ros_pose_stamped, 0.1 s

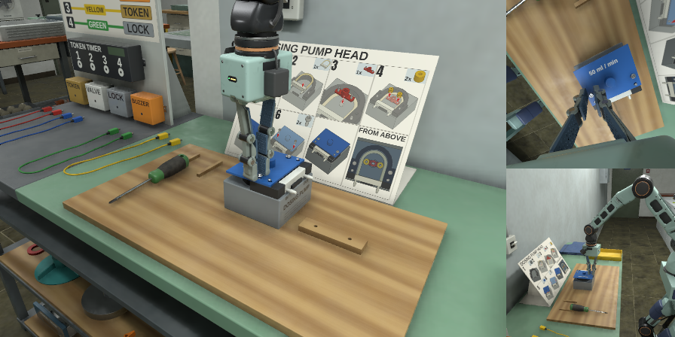R 517 -65 918, 0 0 -100, 98 -19 0, 15. Base. Camera 65 -375 1191, 73 51 -45, 57 -82 0
pose: {position: {x: 0.5168, y: -0.0654, z: 0.9183}, orientation: {x: 0.772, y: 0.636, z: 0.001, w: 0.002}}
gripper: {position: 0.0155}
base: {forward: 0.0000, left: 0.0000, turn_left: 0.000}

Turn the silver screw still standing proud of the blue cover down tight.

pose: {position: {x: 0.5131, y: -0.0650, z: 0.9181}, orientation: {x: 0.583, y: 0.812, z: 0.002, w: 0.002}}
gripper: {position: 0.0149}
base: {forward: 0.0000, left: 0.0002, turn_left: 0.000}
